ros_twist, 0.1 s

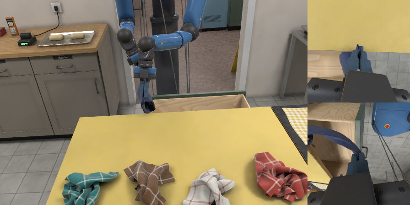R 283 -123 892, 13 37 -92, -96 -17 -21, 3. L 507 -118 905, 38 -13 -92, -12 -99 9, 7. Base. Camera 1581 -21 1547, -84 -4 -54, 0 100 -7

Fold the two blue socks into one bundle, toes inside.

right_twist: {linear: {x: 0.045, y: -0.054, z: 0.045}, angular: {x: -0.28, y: -0.29, z: 0.44}}
right_gripper: {position: 0.000}
left_twist: {linear: {x: 0.037, y: 0.075, z: 0.033}, angular: {x: 0.00, y: 0.14, z: 0.52}}
left_gripper: {position: 0.007}
cmd_vel: {linear: {x: 0.000, y: 0.000}, angular: {z: 0.00}}
